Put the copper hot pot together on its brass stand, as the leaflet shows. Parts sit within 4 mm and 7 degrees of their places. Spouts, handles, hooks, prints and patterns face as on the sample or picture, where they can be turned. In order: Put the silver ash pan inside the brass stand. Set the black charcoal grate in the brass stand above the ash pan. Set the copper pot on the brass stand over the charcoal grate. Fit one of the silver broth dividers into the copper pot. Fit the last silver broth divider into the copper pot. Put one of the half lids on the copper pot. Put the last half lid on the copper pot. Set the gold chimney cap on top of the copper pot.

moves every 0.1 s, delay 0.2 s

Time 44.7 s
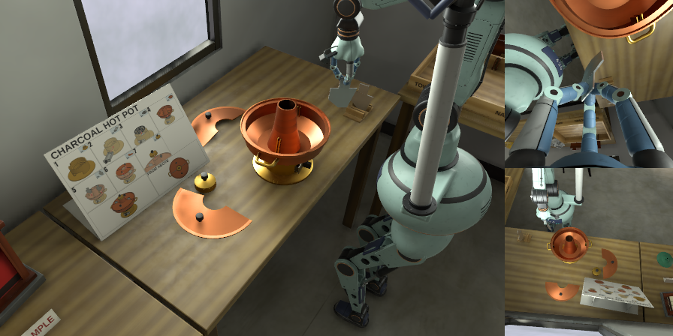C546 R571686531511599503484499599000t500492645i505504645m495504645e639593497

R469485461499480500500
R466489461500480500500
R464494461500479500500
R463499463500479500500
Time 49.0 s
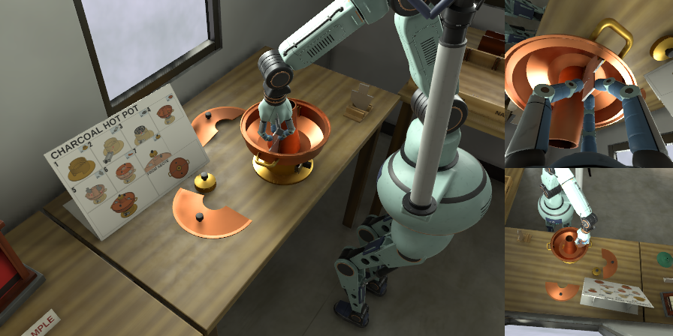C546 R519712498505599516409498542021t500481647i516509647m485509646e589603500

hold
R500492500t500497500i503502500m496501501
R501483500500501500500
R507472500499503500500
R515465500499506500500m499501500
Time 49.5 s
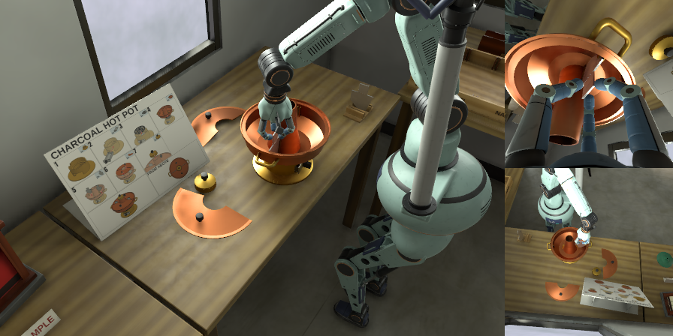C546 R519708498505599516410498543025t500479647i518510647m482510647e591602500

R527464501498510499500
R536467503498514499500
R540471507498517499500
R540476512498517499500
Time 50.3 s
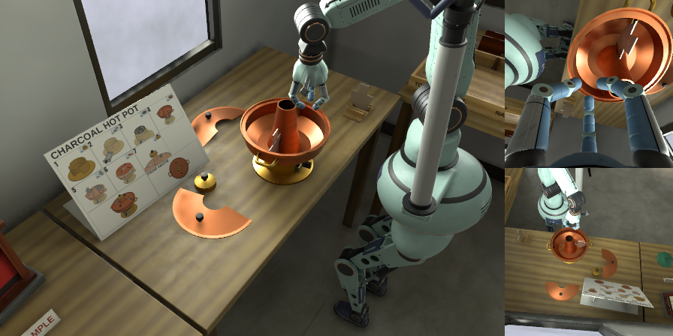C546 R547685506510599507433501575027t500478647i519511647m481511647e622593505

R535504539500519497500
R533507540500519497500
R530511540500518497500
R529514542500518497500
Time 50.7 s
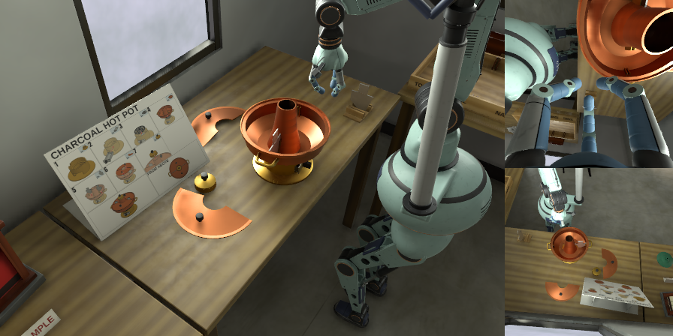C546 R562686522514599502457505590027t500478647i519511647m481511647e632592502

R527517542500517497500
R526520542500517497500
R526522542501517496500
R525523542501517496500
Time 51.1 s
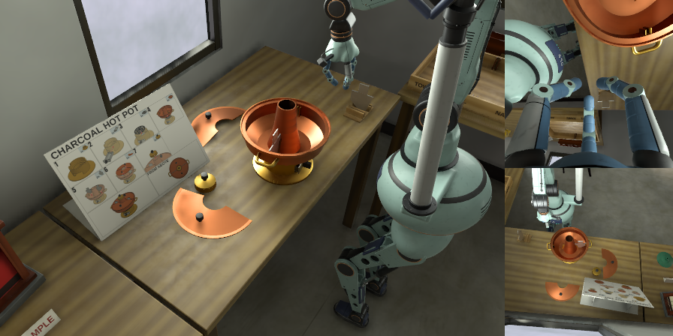C546 R575693539518598495483508598027t500479647i519511647m481511647e629592500

R525523542501517496500
R525522542502517495500
R526523543502517495500
R526523543502517495500
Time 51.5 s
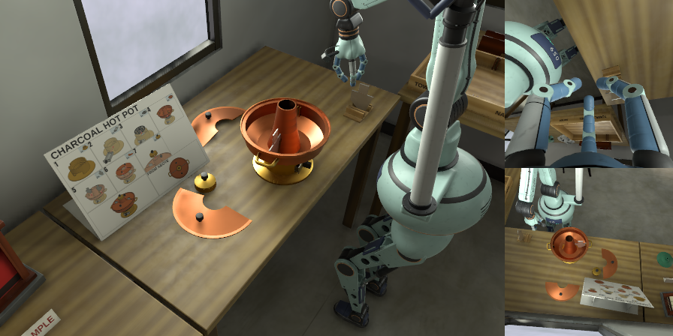C546 R586703557522597491510507599027t500479647i519511647m481511647e620594507

R525523543502517495500
R525523543502517495500
R525522541502516495500
R523520537502514495500
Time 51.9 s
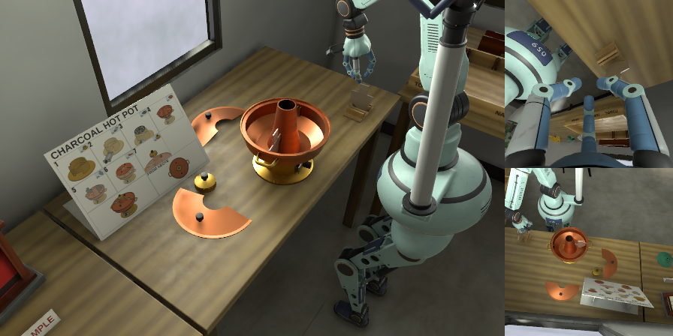C546 R597712574525596486535505593027t500479647i519511647m481511647e612598522

R517516529502511496500
R511511520502507497500
R506506510501504498500
hold
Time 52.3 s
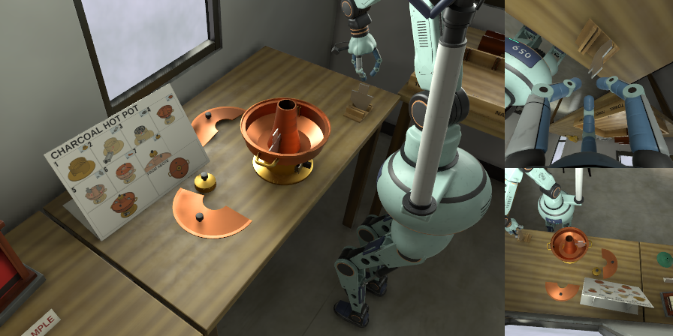C546 R605719587528594483551501586027t500479647i519511647m481511647e610603535

hold
hold
R499508500501500501500
R498516500501502501500
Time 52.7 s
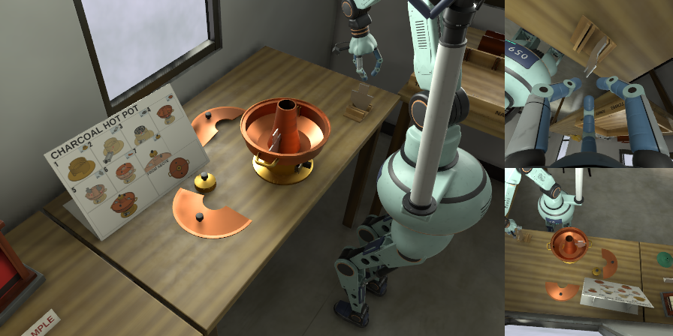C546 R605719587528594482552500585027t500479647i519511647m481511647e610603536

R498520500
R499521500500501500500
R500520500
R500517500
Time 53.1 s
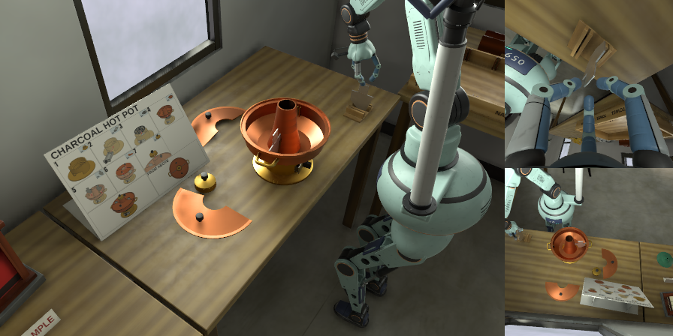C546 R605727587527595483554500584027t500479647i519511647m481511647e608606540

R500509500
R500503500
hold
hold
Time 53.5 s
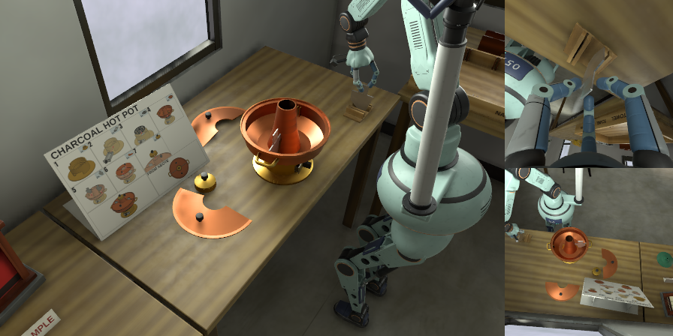C546 R605732587527595483554500584027t500479647i519511647m481511647e607608543

Rt500506500i495497500m504497500
hold
Rt500506500m504497500
Rt500506500i495497500m505498500
Rt500506500i495497500m505498500
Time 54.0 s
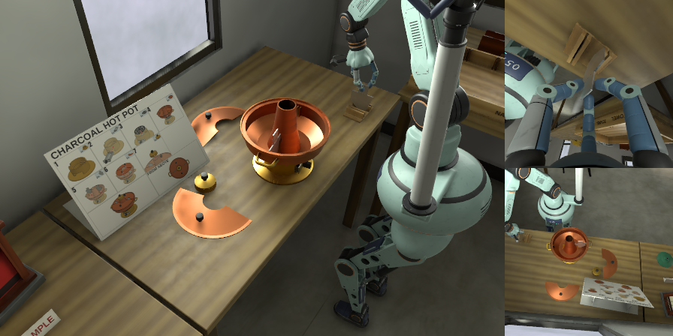C546 R605732587527595483554500584018t500484647i515509647m485508647e607608543

Rt500506500i495497500m505498500
Rt500506500i495497500m505497500
Rt500501499i499499499m505497499
Rt500500499i499499499m505496499
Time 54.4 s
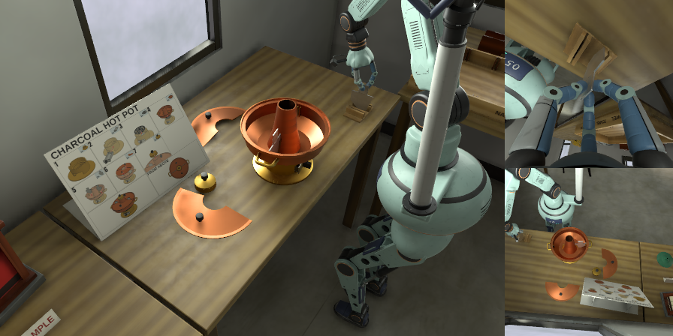C546 R605732587527595483554500584008t500490647i511506648m489507647e607608543

Rm506496499
Rt500508496i491494495m507495495
Rt500521488i476486483m521487483
Rt500532478i465479468m532481468
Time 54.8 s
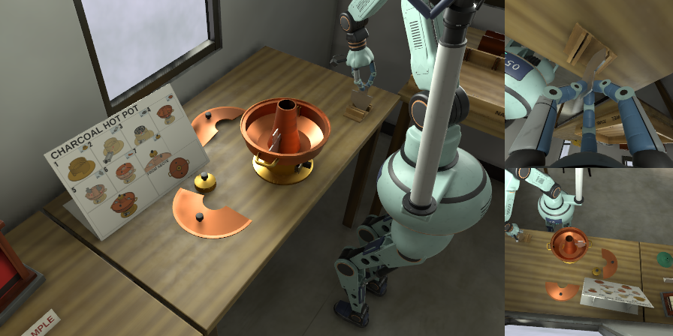C546 R605732587527595483554500584004t500489647i509506647m493505647e607608543

Rt500533475i465478465m534479464
R500498500i467478466
R500492500m533478465
R500483500500501500500
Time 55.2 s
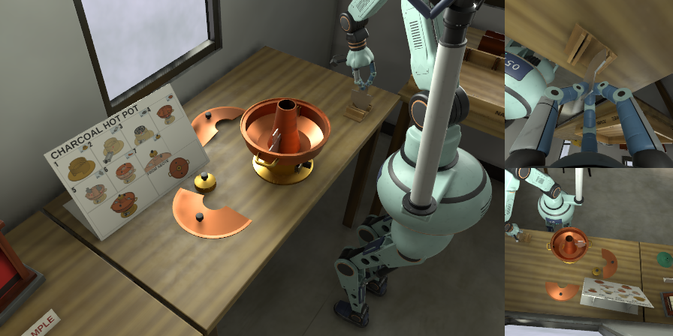C546 R605732587527595483554500584000t500492646i505505645m495505645e607608542

R499471499
R497461496501502501500
R487461488502509501500
R476466479502515501500
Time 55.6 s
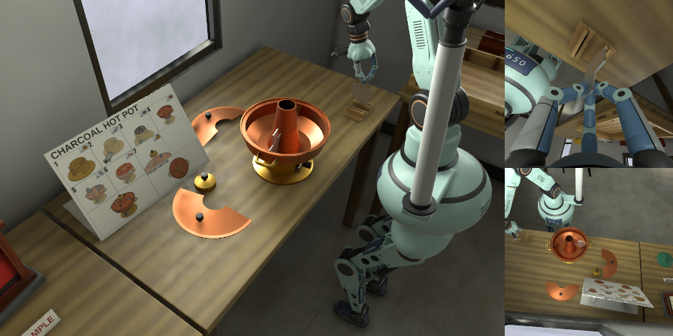C546 R604720587526595483556500583000t500492646i505505645m495505645e610603535

R469470475502519502500i466479464m532478465
R467471474502521503500
R467471473502521503500
R467470472501521502500
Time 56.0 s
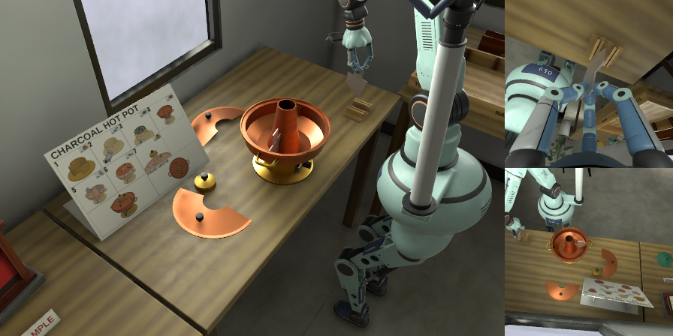C546 R592706577519596481575498566000t500492646i505505645m495505645e612598523

R467471472500521502500
R467471473500522502500
R467472473500522502500
R466473472499522502500
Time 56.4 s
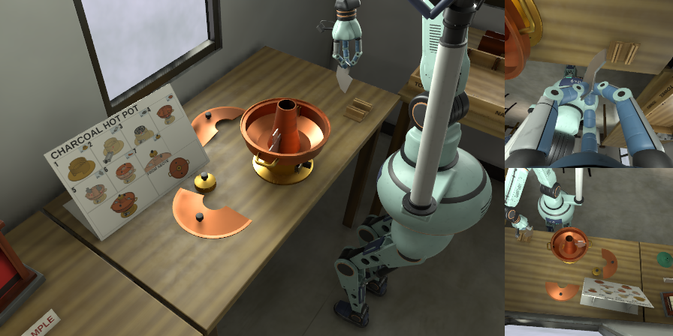C546 R577693565511597478592499539000t500492646i505505645m495505645e616595514

R465479472498522502500m532477465
R463485471498522502500
R462492470497523501500
R462498469497523501500
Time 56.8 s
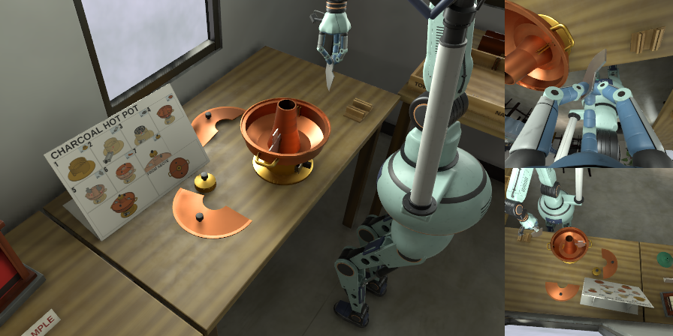C546 R562684553501597475600501508000t500492646i505505645m495505645e618594509

R465508472497522502500
R467517474496521502500
R472527478496519501500
R477531483497516501500
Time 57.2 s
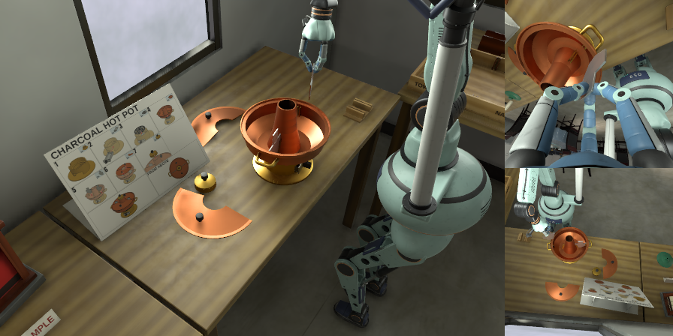C546 R546687540492596472597501475000t500492646i505505645m495505645e616594509

R484527488497511501500t501531476m531476465
R490519492498507501500
R495510496499504500500
hold
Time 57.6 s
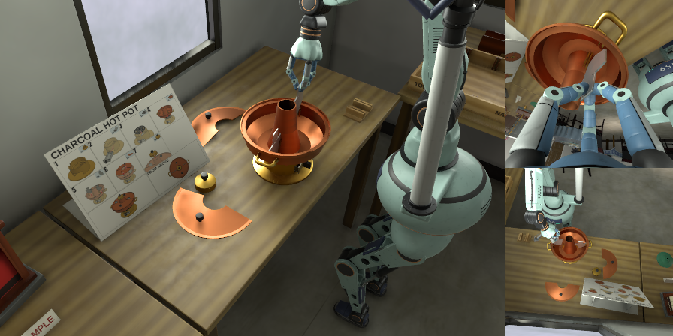C546 R539698534486595471591500458000t500492646i505505645m495504645e611596511

hold
R501500501500500501500
hold
R500500500
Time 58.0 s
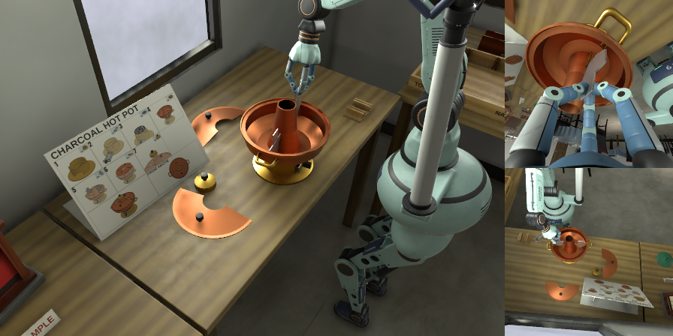C546 R538698534486595471590500457000t500492646i505505645m495504645e611596512

hold
hold
R499501498501498500500
R498504497502496500500
R498506498
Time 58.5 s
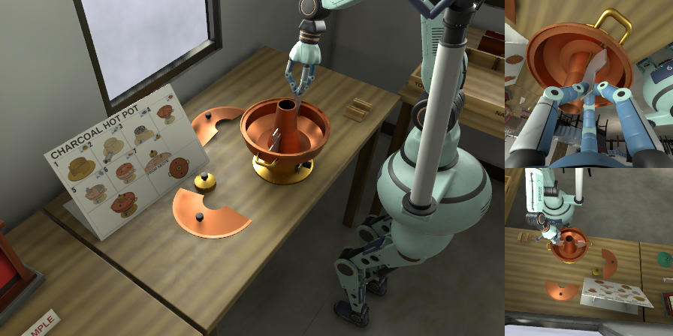C546 R538699534486595471591501458000t500492646i505505645m495504645e611596512

R499507499t501531476m531475465
R500508500
R500508500
R500510500
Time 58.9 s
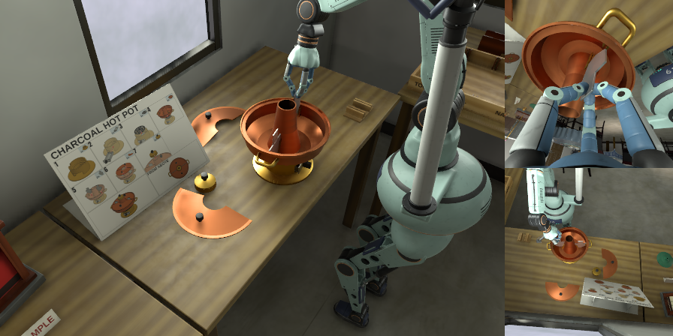C546 R538702533487595472592501460000t500492646i505505645m495504645e609596512

R500512500
R500515501
R500516501
R500514501
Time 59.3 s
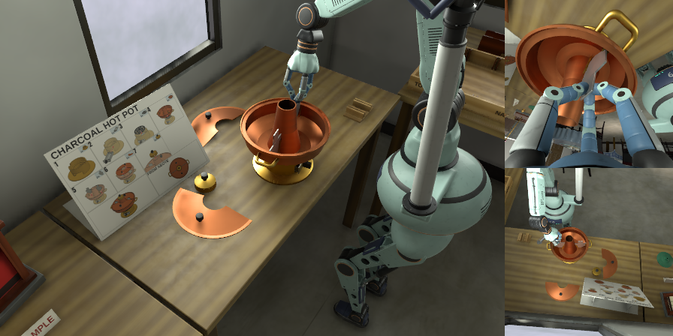C546 R538707533487595472592501460000t500492646i505505645m495504645e607597514

R500511500t501531476m530475466
R500506500t501531476
Rt501531476
Rt501531476
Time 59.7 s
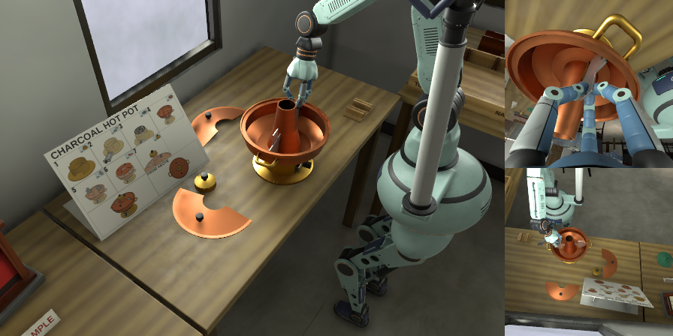C546 R538712534487595472592501460000t500492646i505505645m495504645e605598515

Rt501531476
Rt501525483i473483475m526482476
Rt500509495i490493493m509492493
Rt500499500i501500500m499500500
Rt500497500i502501500m497501500
Rt500496500i504502500m496502500
R500501500t500492499i508503500m492504500
Rt500491500i509503501m493503501
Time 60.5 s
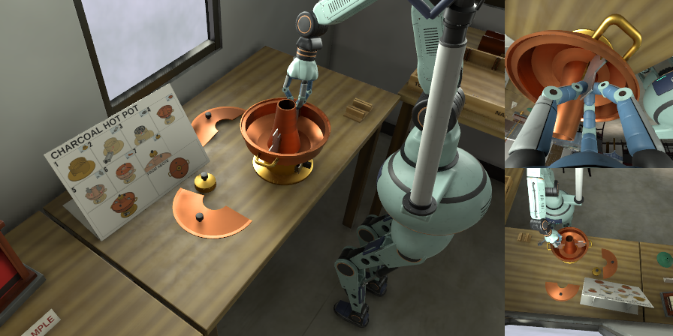C546 R538712534487595472592501460004t500489646i507506645m492506646e605598515

Rt500494500m494503501
Rt500498501
Rt500501501
hold
